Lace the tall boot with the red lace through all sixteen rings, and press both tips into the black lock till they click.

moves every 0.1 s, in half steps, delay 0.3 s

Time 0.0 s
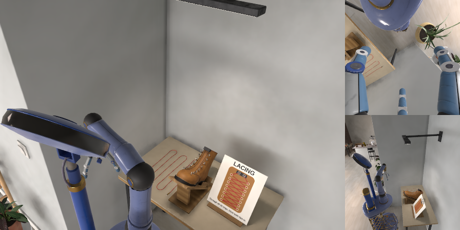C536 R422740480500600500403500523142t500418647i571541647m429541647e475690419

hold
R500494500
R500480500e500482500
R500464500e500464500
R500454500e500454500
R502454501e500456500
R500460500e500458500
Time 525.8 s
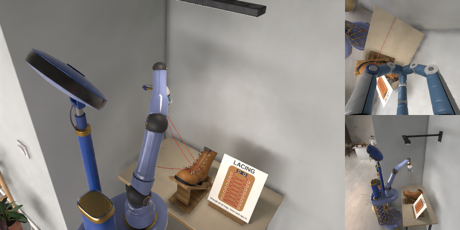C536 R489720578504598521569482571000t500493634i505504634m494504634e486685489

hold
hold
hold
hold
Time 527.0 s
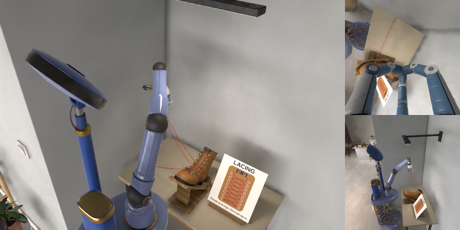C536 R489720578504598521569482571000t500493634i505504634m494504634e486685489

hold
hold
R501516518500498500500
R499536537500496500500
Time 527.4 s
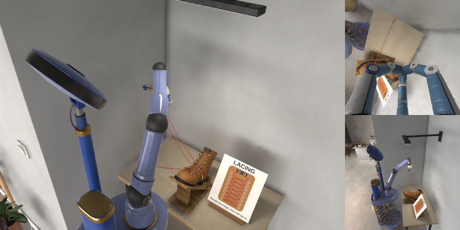C536 R489720578504598521569482571000t500493634i505504634m494504634e486685489

R499556556501494498500
R498566567501492498500
R500572572501492498500
R504574574501492498500
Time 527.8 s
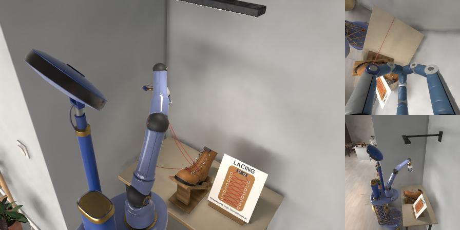C536 R489725584504598521567482572000t500493634i505504634m494504634e488689495

R513576569503494497500
R521576566508496497500
R532574560512498497500
R541574560515500496500e526532525
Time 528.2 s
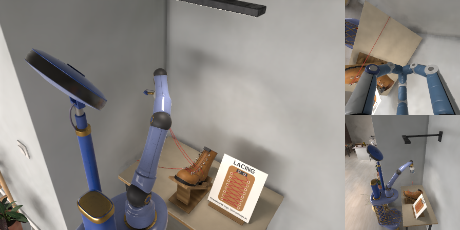C536 R490741599504598520563482576000t500493634i505504634m494504634e491698508

R544574557515500496500e527534523
R543576555515500496500e524536524
R535580549512500497500e520536524
R530588540508500497500e517538525
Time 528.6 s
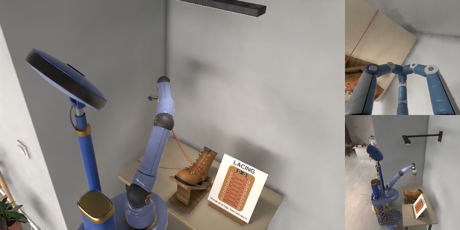C536 R498759614506596529562474574000t500493634i505504634m494504634e495706515

R519596531e515540526
R511600520500500500500e513542525
R502602510497500501500e511540525
R498602505495500502500
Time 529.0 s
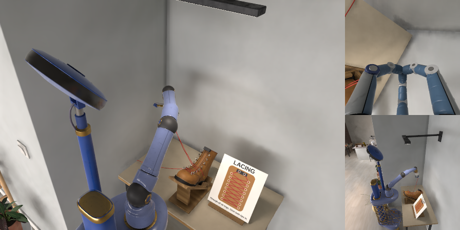C536 R504775622508594533561469573000t500493634i505504634m494504634e499715521

R488600497488500501500
R479598488483500503500
R472594479480500506500
R468590474478500505500
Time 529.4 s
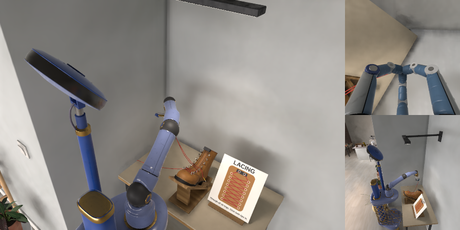C536 R504800624507596528561474574000t500493634i505504634m494504634e500724527

R469578475480500504500
R473568477483500503500
R482554477488500501500
R484550477493500501500
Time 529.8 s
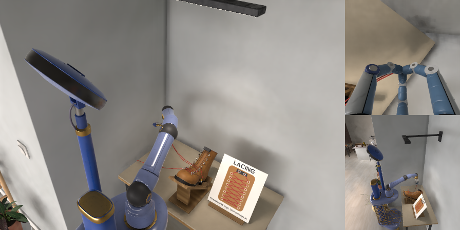C536 R498817620503599515562486577000t500493634i505504634m494504634e497735533

R487546479495500502500e509520504
R487546479493500501500
R487548479493500501500
R485546480493500501500
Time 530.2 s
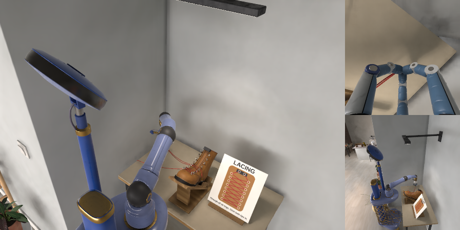C536 R494829615502600507562493578000t500493634i505504634m494504634e497740535

R487542481495500502500
R490534482496500500500
R496520489497500501500
hold
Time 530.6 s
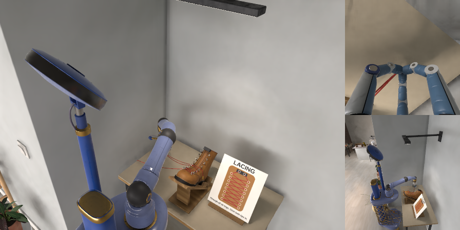C536 R491839611501600502562498578000t500493634i505504634m494504634e497744536

R500500500
hold
hold
hold
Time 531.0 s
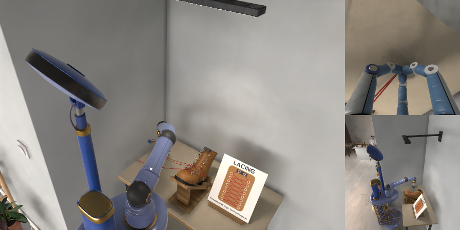C536 R490843609500600501562499578000t500493634i505504634m494504634e497745536

hold
hold
hold
hold
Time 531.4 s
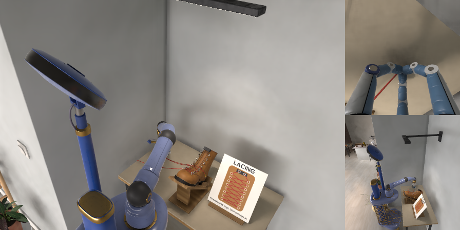C536 R490843609500600501562499578000t500493634i505504634m494504634e497745536

hold
hold
hold
hold
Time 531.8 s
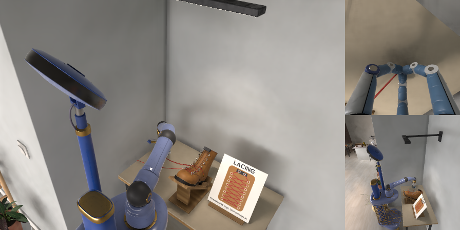C536 R490843609500600501562499578000t500493634i505504634m494504634e497745536

hold
hold
hold
hold
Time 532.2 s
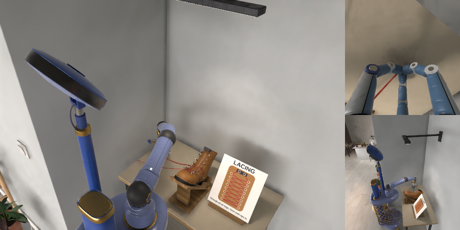C536 R490843609500600501562499578000t500493634i505504634m494504634e497745536

hold
hold
hold
hold
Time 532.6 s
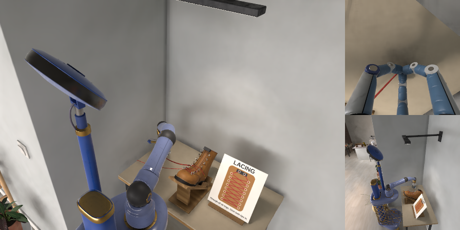C536 R490843609500600501562499578000t500493634i505504634m494504634e497745536

hold
hold
hold
hold
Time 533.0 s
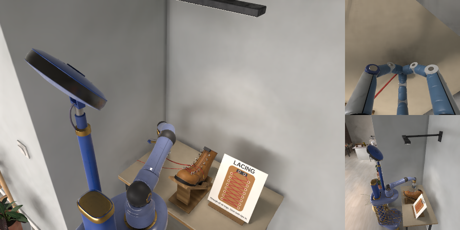C536 R490843609500600501562499578000t500493634i505504634m494504634e497745536

hold
hold
hold
hold
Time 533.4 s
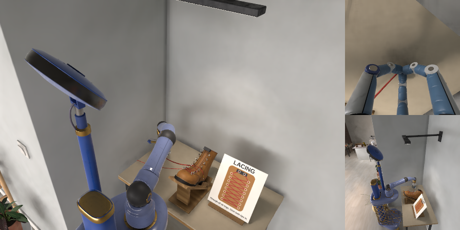C536 R490843609500600501562499578000t500493634i505504634m494504634e497745536

hold
hold
hold
hold
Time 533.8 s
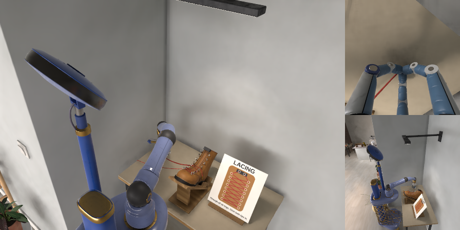C536 R490843609500600501562499578000t500493634i505504634m494504634e497745536

hold
hold
hold
hold
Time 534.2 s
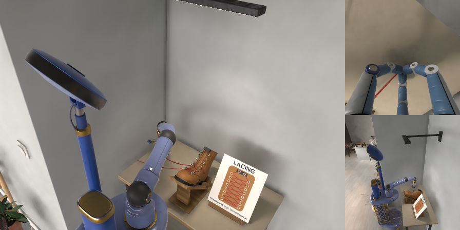C536 R490843609500600501562499578000t500493634i505504634m494504634e497745536

hold
hold
R496502505
R489506510
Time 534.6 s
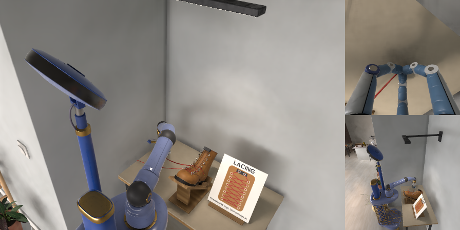C536 R490843609500600501562499578000t500493634i505504634m494504634e497745536

R485506513
R486506511
R492504507
hold
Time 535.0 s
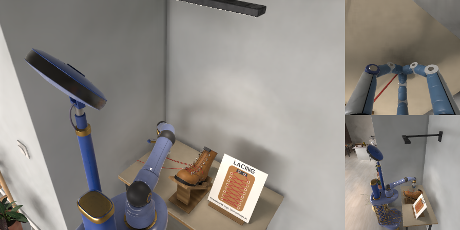C536 R489844611500600501562500578000t500493634i505504634m494504634e495747537

hold
hold
R500498500
R500496500t500503497i497497496m504497497
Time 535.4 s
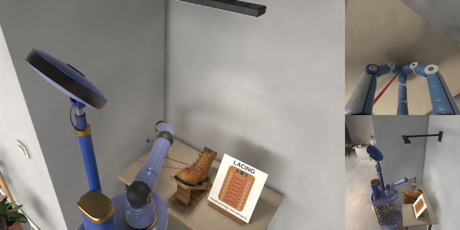C536 R488844612500600501562500578000t500493634i505504634m494504634e494749538

R500494500t500496498i504501498m497502498
R500488500t500489499i510505499m491505499
R500472500t500488500i511506499m489506499
R500456500t500492500
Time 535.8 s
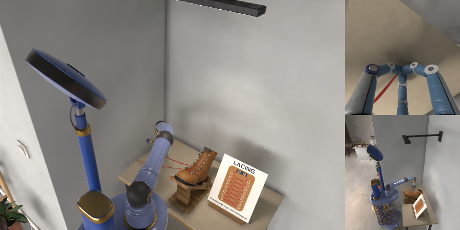C536 R487844612500600501562499578000t500492634i506504633m494504633e494748538

R502448496
R507442490498496499500
R516428474498490499500m500500501
R525412459500484500500e539424456
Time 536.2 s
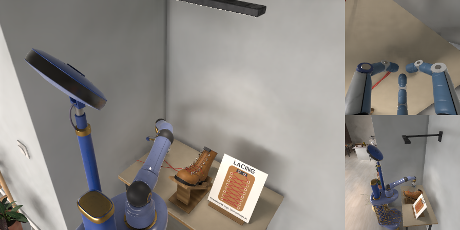C536 R487837612500600501562499578021t500481633i516509632m484509632e494742536

R532400449499480502500e542416445
R537398442499478502500e536416439
R538402436497470501500e533420432
R544408427497462501500e534428425
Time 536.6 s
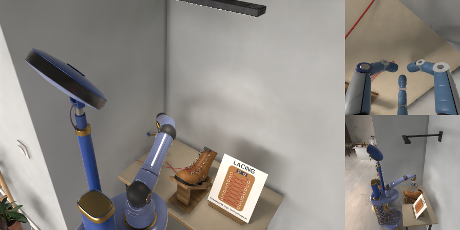C536 R491821606501600501555498583022t500481633i517510632m483510633e501727528

R548414423497458501500e534434419
R550418417497456501500
R551418416497454501500
R551420416497454501500
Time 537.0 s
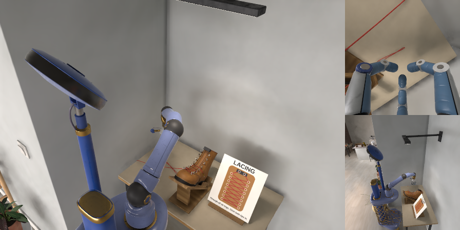C536 R501798589500600501530498595022t500481633i517510632m484509633e508710512

R552422418497454501500
R555426417499452502500
R562440412499448502500e512470411
R572454408497444501500e515482413
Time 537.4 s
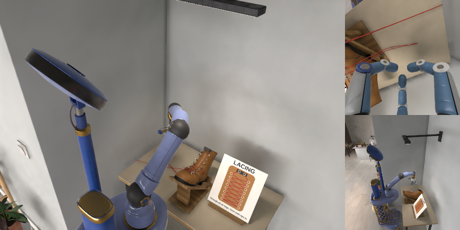C536 R510783573501600501502499600022t500481633i517510632m484509633e511698492

R579470406497440501500e517490418
R582482410499438502500e521498419
R582496410501440503500e527508420
R582510414508444506500e537522418
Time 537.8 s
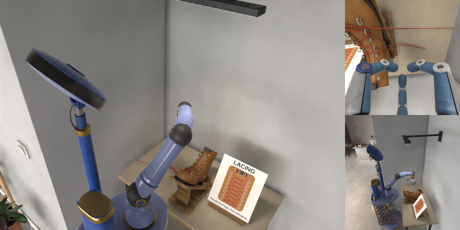C536 R524772555500600501463499593022t500481633i517510632m484509633e513693473

R573528430524462524500e561548403
R567546444542480543500e585586389
R563560454551490553500e594624389
R559570461552494554500e589652400
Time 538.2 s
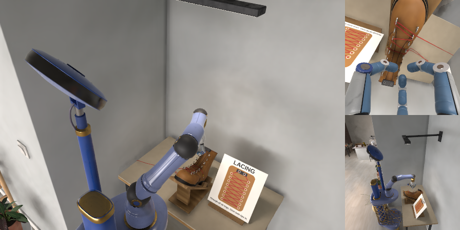C536 R542773535491599509428487568022t500481633i517510632m484509633e521698454

R545576472552496554500
R532582483552496554500
R521582492549496553500
R514578498546498549500
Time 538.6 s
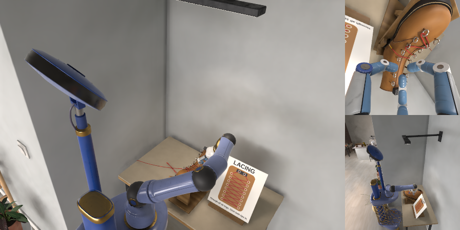C536 R553785528458582538436443552022t500481633i517510632m484509633e540728433

R508558501535500535500
R504536502521500521500
R500518500510500511500
hold
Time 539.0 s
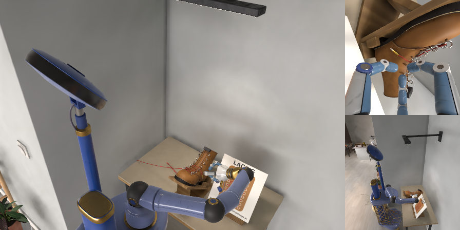C536 R557801527432541560465409522022t500481633i517510632m484509633e546760429

hold
hold
hold
Rt500504503
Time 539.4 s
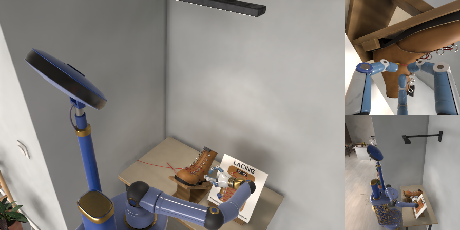C536 R557804527430535562470406518022t500481633i517510632m484509633e546765430

Rt500504504
Rt500508498
Rt500510495
Rt500510495
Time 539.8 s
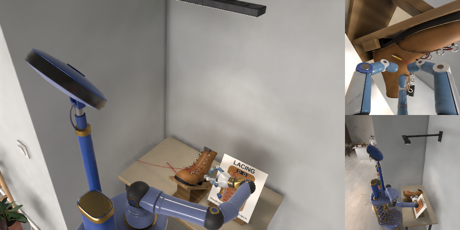C536 R557804527430535562469407518021t500483634i517510632m484509633e546765430

Rt500510495
Rt500510494
Rt500509494
Rt500509493
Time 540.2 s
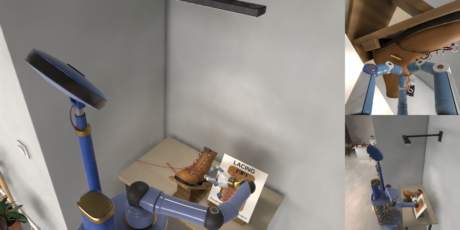C536 R557804527430535562469407518013t500495630i517510632m484509633e546765430

Rt500509493
Rt500508493
Rt500508492
Rt500508492
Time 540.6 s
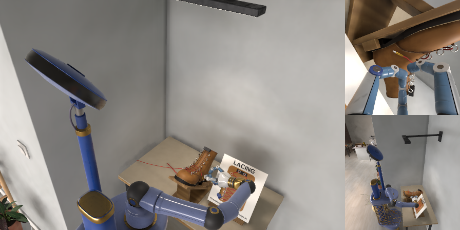C536 R557804527430535562469407518014t500506622i517510632m484509633e546765430

Rt500507492
Rt500507492
R499504502t500506492
R496516509t500506492
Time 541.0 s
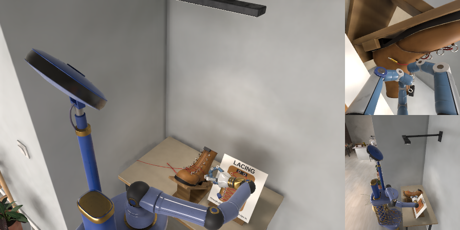C536 R557804527430535562469407518020t500515613i517510632m484509633e546765430

R492528514t500506493
R490536517t500505493
R489536519
R487526518t500502498
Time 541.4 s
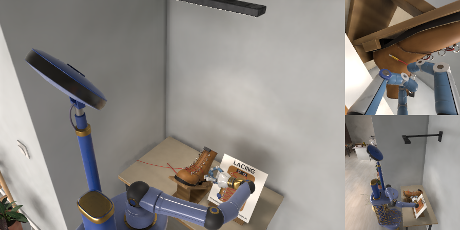C536 R556807528430535562469407518025t500524603i517510632m484509633e546767431

R487516514t500501501
R493506506t500501502
hold
Rt500500498
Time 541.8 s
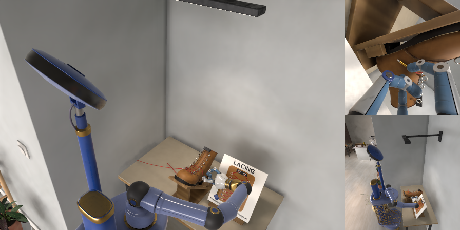C536 R553813532430535562470406518028t500527599i517510632m484509633e547770433

Rt500499499
R500500500t500499499
Rt500499499
R497500501t500500499
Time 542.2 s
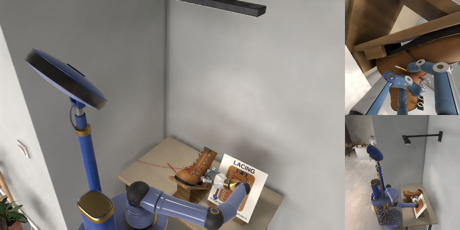C536 R553813532430535562469407518028t500527599i517510632m484509633e547770433

R497500503
R497502503t500501501
hold
R497500501t500501502
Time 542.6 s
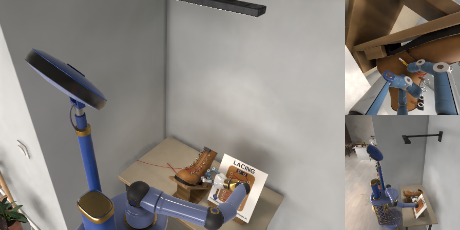C536 R553813532430535562469407518028t500527598i517510632m484509633e547770433

R497500503t500500501
Rt500499499
R497502503t500499499
Rt500499499
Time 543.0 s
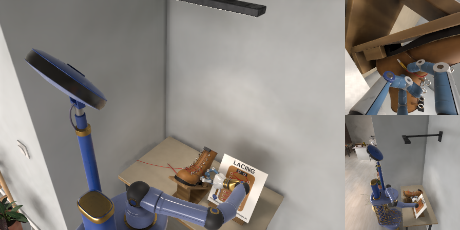C536 R552813533430535562469407518028t500528600i517510632m484509633e547770433

R500500500t500500499i500500501
hold
hold
Rt500500501
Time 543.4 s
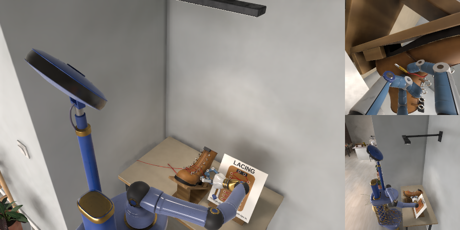C536 R552813533430535562469406518027t500527599i516510632m484509633e547770433

hold
Rt500501502
hold
Rt500500498
